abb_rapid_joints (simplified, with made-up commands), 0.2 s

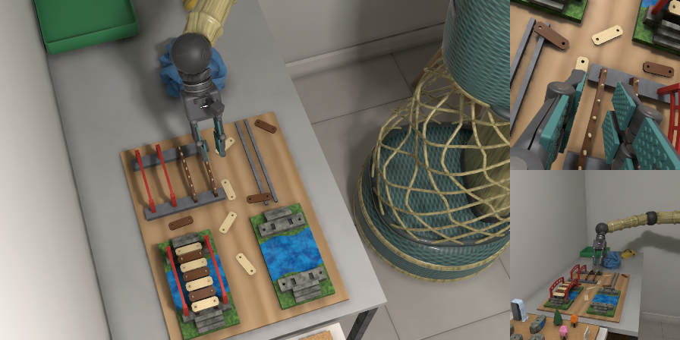R joints 87 11 86 79 110 61 -45, 763 266 927, -15 50 -85, 96 29 0, 28. Torso joints 646. Camera 710 1081 2299, -3 -48 -88, -100 3 2
MoveAbsJ [87.3,10.5,86.1,78.9,109.6,61.2,-44.6], v10, fine, tool0;
g_MoveTo 28.1;
Set_torso [645.8];

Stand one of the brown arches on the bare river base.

MoveAbsJ [85.9,10.1,85.4,77.4,109.0,60.3,-45.8], v150, fine, tool0;
